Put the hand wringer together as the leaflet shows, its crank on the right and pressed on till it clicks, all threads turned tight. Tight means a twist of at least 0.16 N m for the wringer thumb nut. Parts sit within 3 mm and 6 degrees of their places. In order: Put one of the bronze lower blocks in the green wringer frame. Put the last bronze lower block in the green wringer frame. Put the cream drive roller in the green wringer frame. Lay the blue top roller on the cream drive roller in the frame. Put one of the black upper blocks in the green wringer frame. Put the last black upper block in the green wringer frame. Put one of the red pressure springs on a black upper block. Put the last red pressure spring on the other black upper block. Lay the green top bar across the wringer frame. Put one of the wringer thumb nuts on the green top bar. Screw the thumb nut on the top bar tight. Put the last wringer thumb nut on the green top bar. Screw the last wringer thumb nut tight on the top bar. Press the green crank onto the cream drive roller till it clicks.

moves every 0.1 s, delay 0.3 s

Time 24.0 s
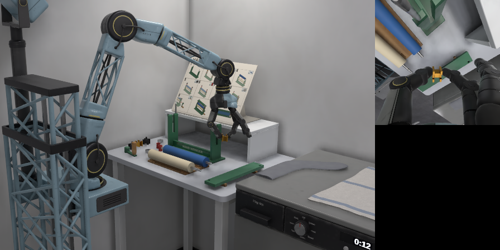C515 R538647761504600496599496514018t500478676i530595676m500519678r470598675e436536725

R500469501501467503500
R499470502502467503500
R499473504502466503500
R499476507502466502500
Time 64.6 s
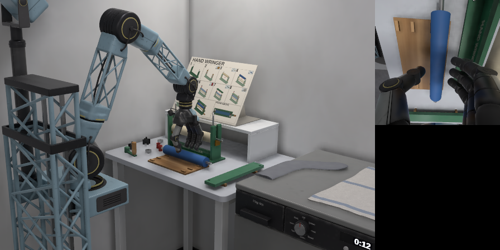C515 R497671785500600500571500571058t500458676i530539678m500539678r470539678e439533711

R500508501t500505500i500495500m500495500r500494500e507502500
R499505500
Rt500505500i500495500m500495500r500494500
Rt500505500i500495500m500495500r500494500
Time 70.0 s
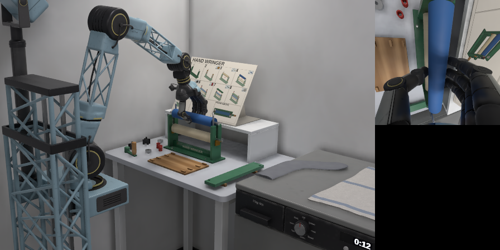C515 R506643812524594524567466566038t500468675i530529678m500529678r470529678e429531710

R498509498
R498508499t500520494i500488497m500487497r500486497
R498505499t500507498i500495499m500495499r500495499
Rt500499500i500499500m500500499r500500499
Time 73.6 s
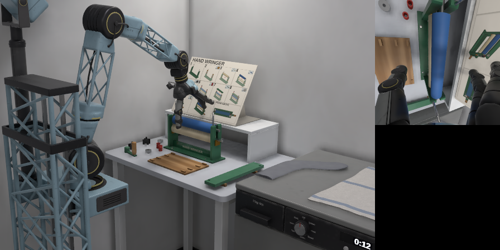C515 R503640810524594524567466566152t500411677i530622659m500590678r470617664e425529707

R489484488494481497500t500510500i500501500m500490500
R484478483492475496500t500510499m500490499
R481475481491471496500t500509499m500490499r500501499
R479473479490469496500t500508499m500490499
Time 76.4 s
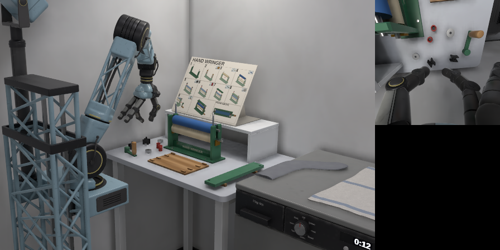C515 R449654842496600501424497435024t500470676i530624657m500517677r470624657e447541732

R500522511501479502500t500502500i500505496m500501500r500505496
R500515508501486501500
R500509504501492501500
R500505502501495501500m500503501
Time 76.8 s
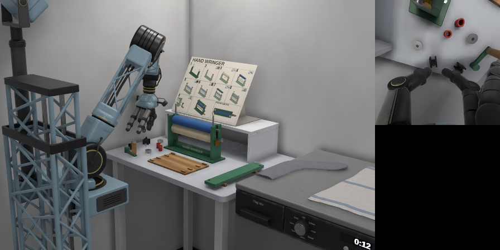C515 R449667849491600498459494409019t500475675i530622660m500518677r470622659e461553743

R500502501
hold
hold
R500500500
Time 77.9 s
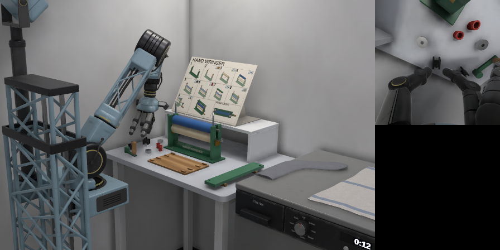C515 R448671851490599498470495405024t500475676i530625657m500522678r470625657e465557746

R500507500t500505500m500495500
R500504500
R500502499t500505500m500495500
Rt500505500m500495500
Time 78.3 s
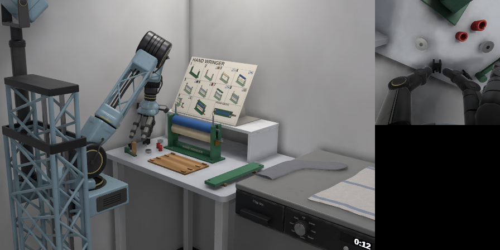C515 R449676851490599498470495405023t500475676i530625657m500522678r470625657e467559748

Rt500505500m500495500
Rt500501500m500498499
Rt500503498i500498502m500493497r500498502
Rt500504498i500495504m500493497r500495504
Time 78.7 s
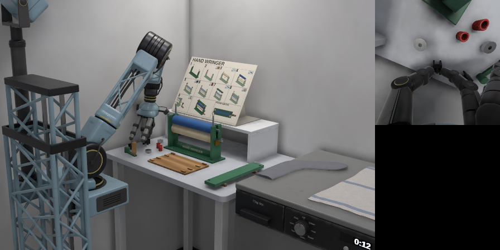C515 R449677851490599498470495405013t500480676i530625657m500517678r470625657e467559748

Rt500505498i500494505m500492497r500494505
Rt500505499i500494505m500493498r500494505
Ri500492506m500492497r500492506
Rt500506498i500492506m500491496r500492506
Ri500492506m500490496r500492506
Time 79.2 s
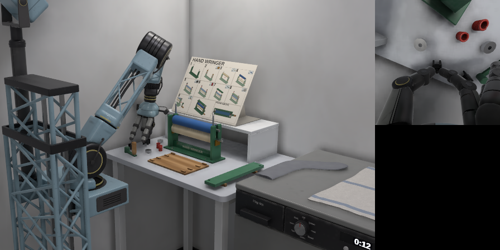C515 R449677851490599498470495405006t500483675i530620661m500513677r470620661e467559748

Rt500507497i500492505m500488495r500492505
Ri500492505m500487495r500493505
R500496500t500507497r500494504
R500488500i500493504r500494503
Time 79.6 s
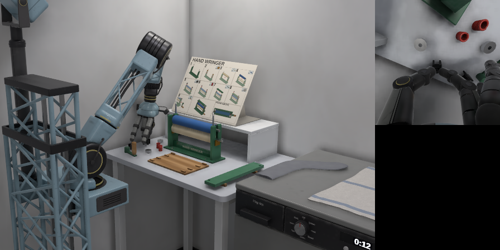C515 R449677851490599498470495405005t500484675i530612667m500513677r470612667e467559748

R502479499499504499500t500508497i500494503r500497501
R505473497499511499500i500495503m500487494r500498501
R507469496499520498500i500496502r500496502
R511465493499527498500
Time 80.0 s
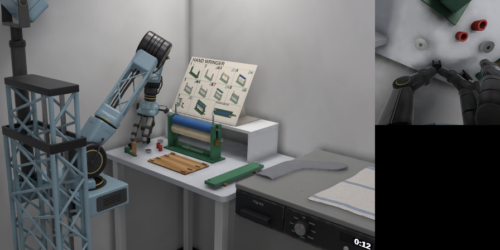C515 R449675851490599498470495405004t500485675i530604672m500512677r470604672e466559747

R512462492499531498500
R513462491500532498500t500506498i500498501m500487494r500497501
R513463492500532498500
R513463492499532499500i500498501r500497501
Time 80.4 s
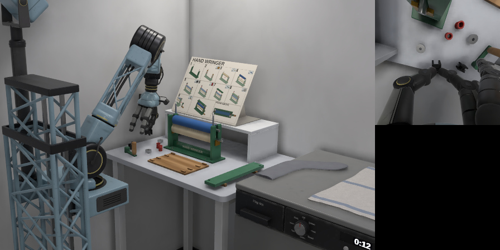C515 R452662849492600499446495416002t500486674i530598675m500512677r470600674e460551742

R513463492500532499500
R513463491500532499500
R513463491500532499500
R514465492500532500500
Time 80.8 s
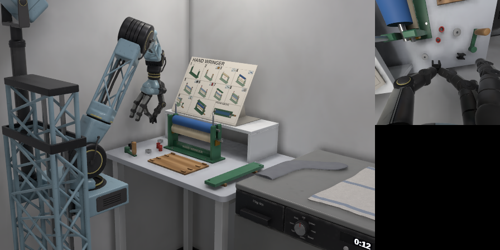C515 R457646845495600502413496451002t500486674i530597676m500511677r470596676e450543734

R516466492501533500500
R518468492501533500500
R519472494501532500500
R522478496501531500500
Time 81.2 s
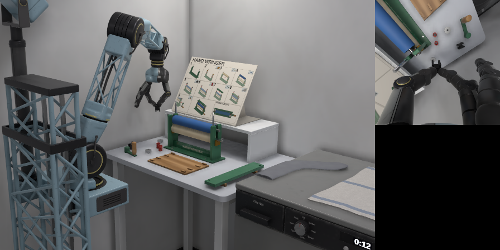C515 R463631842497600505400497497002t500486674i530596676m500511677r470595676e441538728

R524485497502528500500
R525493498502524501500
R521499499501518501500
R516501500501512500500
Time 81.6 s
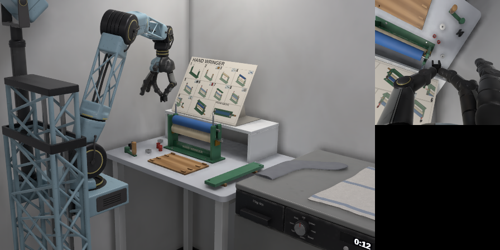C515 R471619839500600508410497543002t500486674i530596676m500511677r470595676e436535724

R510500500501507499500
R506499500500505500500
R503500500t500505499i500499500m500488495r500499500
Rt500502500m500493497
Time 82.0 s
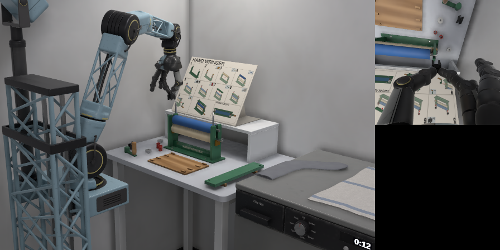C515 R480617839502600510426495567002t500486674i530596676m500511677r470595676e437536725

Rt500501500i500502499m500494498r500502499
Ri500505498m500495498r500505498
Ri500506497r500506497
Rr500505498
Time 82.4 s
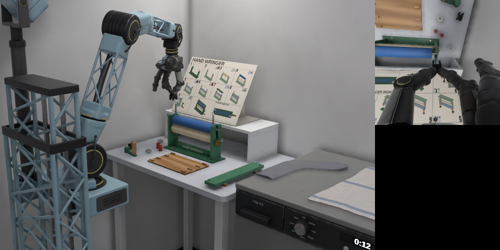C515 R481617839502600509429495570002t500485675i530595676m500511677r470594676e438536725

hold
R499503500500501499500
R497509500500503497500i500502499m500495498r500501499
R497519500499503497500
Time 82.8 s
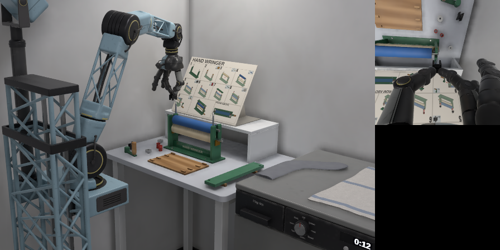C515 R481617839502600509429495570004t500484675i530600674m500511677r470600674e438536725

R498528500t500504499i500501499m500494498
R500532500t500503499i500499500m500495498r500499500
R500529499t500504499m500494498r500499501
R500523499t500505498i500498501m500492497r500498502
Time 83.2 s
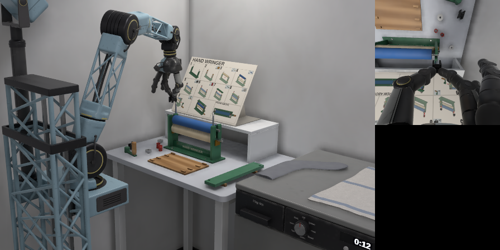C515 R481621839505599509431497572004t500484675i530602673m500511677r470602673e437536726

R500516500i500496502m500491496r500496502
R500510500t500503499i500497502m500495498
R500508500i500500501r500499500
R500509500i500502499r500503499
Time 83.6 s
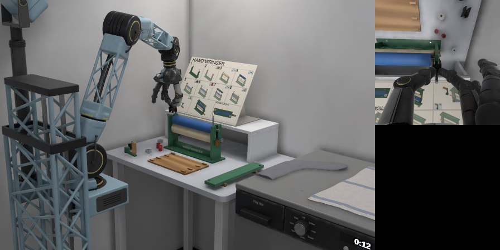C515 R481633838505600508431498572003t500485676i530601673m500511678r470601673e439537727

R500510500i500503498r500504498
R500508499
R500506499
R500504500t500502499m500497499
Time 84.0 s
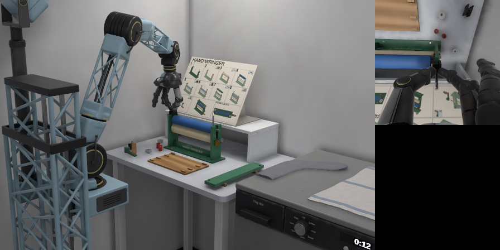C515 R481638839505600508431498572004t500485676i530600674m500512678r470599674e440538728

Rt500501500i500499501m500499500r500499501
Rt500499500m500501500
Rt500499500
Rt500499500m500502500
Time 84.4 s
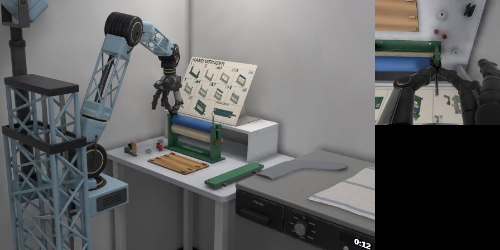C515 R481640839505599508431498572004t500485676i530602673m500511678r470601673e440538729

Rt500498500m500502500
Rt500494500i500501499m500506500r500502499
Rt500492500i500512493m500507500r500513492
Ri500516490r500516490
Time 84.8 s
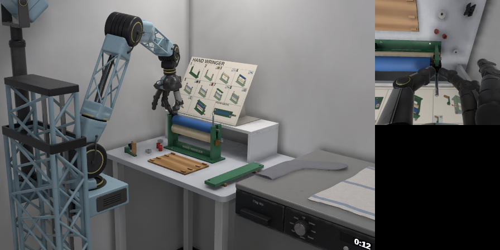C515 R481641839505599508431498572006t500483676i530601674m500513678r470600674e440538729

Rt500498500i500518488r500516489
Ri500513490r500513490
Ri500509493r500509493
Rr500506495
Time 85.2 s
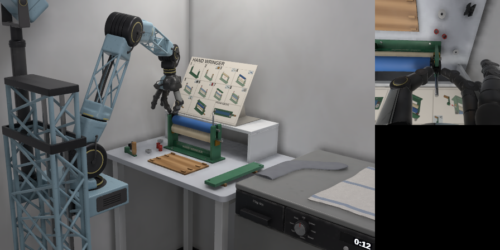C515 R481641839505599508431498572019t500477676i530610668m500519678r470610668e440538729

Ri500503497
Ri500501499r500501499
Rr500501499
Ri500504497
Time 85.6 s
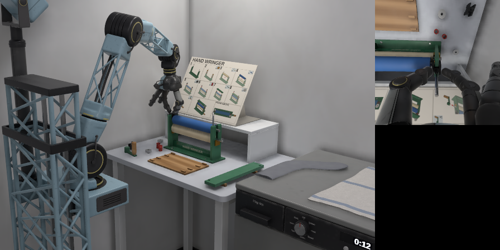C515 R481641839505599508431498572020t500477676i530624658m500520678r470623658e440538729

R500493500i500503497
R500482500i500502498
R500472500500501500500
R500467500
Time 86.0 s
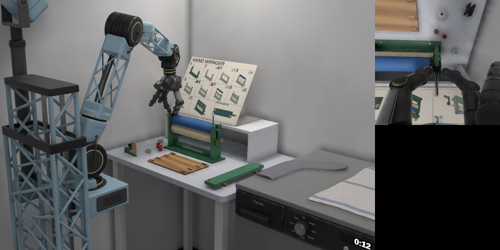C515 R481641839505599508431498572020t500477676i530623659m500520678r470624657e440538729

R497471499500503501500
R493480496500509501500
R487491494500516502500m500501500
R481501491500524503500
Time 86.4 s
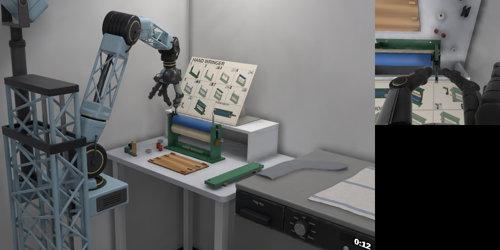C515 R481630839506599509432498573020t500477676i530625657m500520678r470624657e438537727

R478508489499529503500
R475510488499531503500
R474511488499532503500
R475510487500532503500
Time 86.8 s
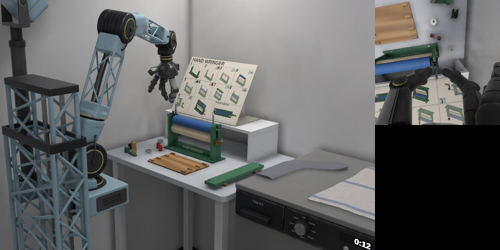C515 R476626836505600508450496586020t500477676i530625657m500521678r470624657e433535725

R474510488500532503500
R474510487499532503500
R475511488499532503500
R475511488499532503500
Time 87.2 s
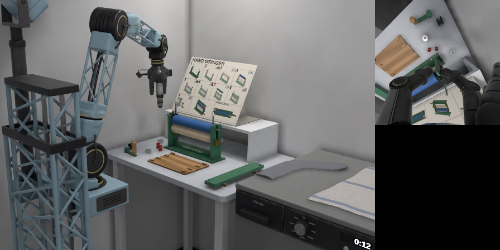C515 R465630831504600505495495600021t500477676i530625657m500521678r470624657e426532722

R475511488499532502500
R475511489498532502500
R477512490498532502500
R479513492498533502500
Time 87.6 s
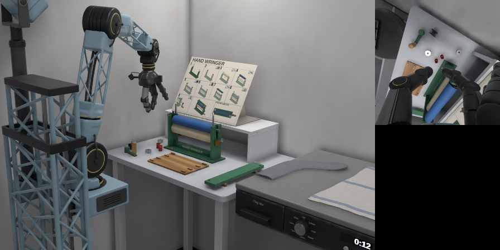C515 R454635826502600503542497591021t500477676i530625657m500521678r470624657e421531719

R480514494499532501500
R482515496498532501500
R484516497498532501500
R486518499498532501500
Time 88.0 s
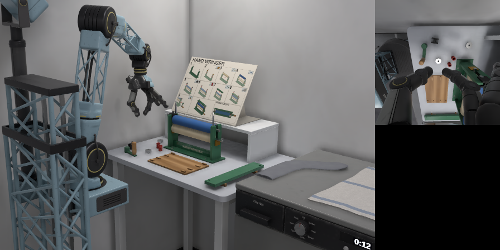C515 R444640822500600500579500561021t500477676i530625657m500521678r470624657e417530717

R488520501498532500500
R490521505498532500500
R493523508498532500500e509506518
R497525510498532499500
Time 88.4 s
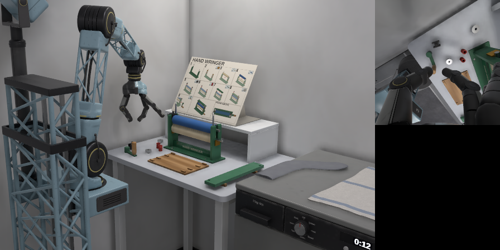C515 R437647820499600497598502518021t500477676i530625657m500521678r470624657e417530720

R499526512498533499500
R499526514498532499500
R500524513498530499500
R500521511498525499500
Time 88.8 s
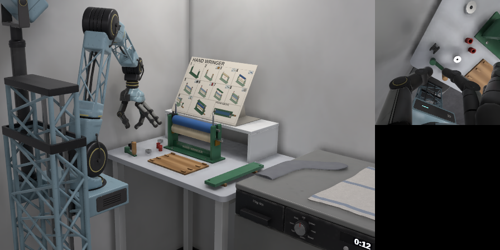C515 R434657823498600494595500470021t500477676i530625657m500521678r470624657e420533727

R500516508499519499500
R501511505499513499500
R500507503500508500500
R500504502500504500500
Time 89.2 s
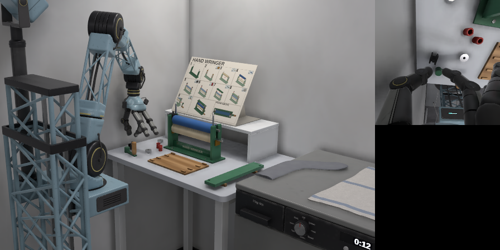C515 R434667829496600492574497432021t500477676i530625657m500521678r470624657e422537738

R500501501500502500500
R500500500
hold
hold
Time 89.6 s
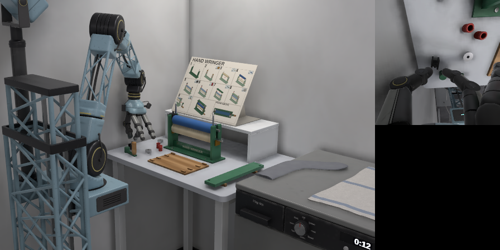C515 R434671830496600491563496423021t500477676i530625657m500521678r470624657e422538741

hold
R499507501
R498513502500499500500
R498515502
R498511501t500502500m500499500
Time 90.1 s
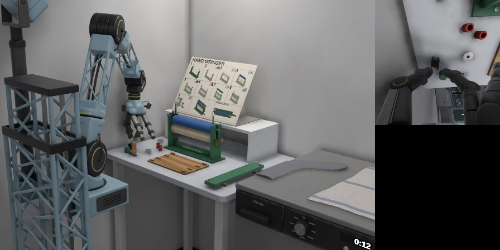C515 R434671830496600491563496422021t500477676i530625657m500521678r470624657e422538741

R499507500t500505500m500496500
R499504500
Rt500505500m500496500
Rt500505500m500496500
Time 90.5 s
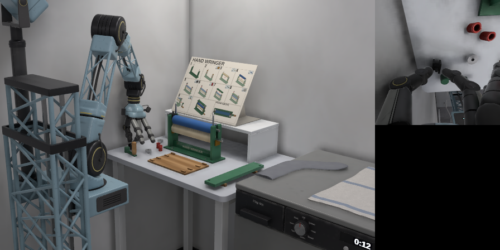C515 R433676831496600491563496423020t500477676i530625657m500521678r470624657e423540745

Rt500499500m500496500
Rt500499500m500495500
Rm500495500
Rm500495500
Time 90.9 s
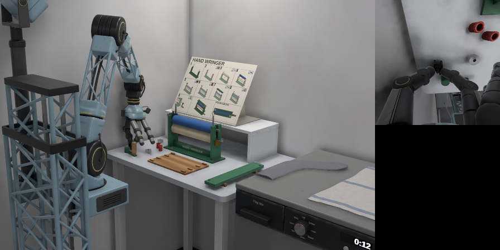C515 R433677831496600491563496423011t500482676i530625657m500517678r470624657e423540745

Rm500495500
Rm500494500
Rt500502499m500497498
Rt500506498i500496503m500491496r500497503
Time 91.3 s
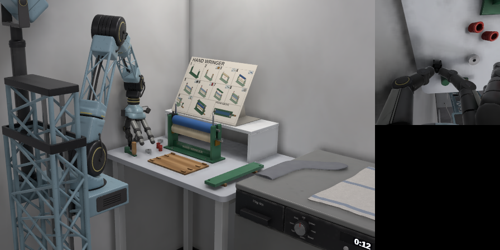C515 R433677831496600491563496423009t500481676i530625657m500513679r470624657e423540745

Rt500510497i500493506m500487494r500493506
Rt500511496i500493506m500485493r500493506
Ri500492506r500492506
R501496499i500492506r500492506
R502487498i500492506r500492506
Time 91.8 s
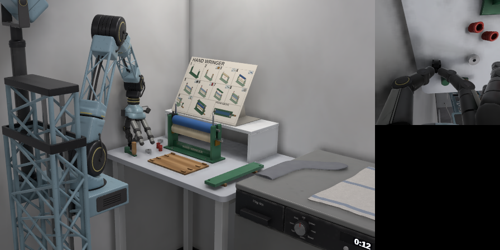C515 R433677831496600491563496423005t500482676i530622659m500511678r470622659e423540745

R508478495i500492505r500492505
R518473490i500492505r500492505
R530471485500499500500i500492505r500492505
R541469481t500508497i500492505r500492505
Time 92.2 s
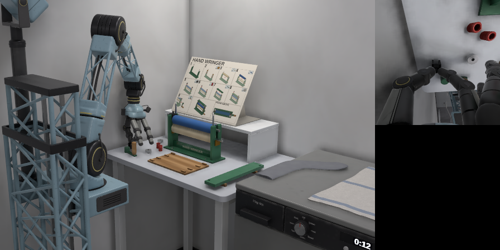C515 R433675831496600491563496423004t500483675i530613666m500511678r470613667e423539744

R546467478500498500500i500492504r500493504
R548466477
R548465476499499500500
R548466477499499500500i500496501r500498501
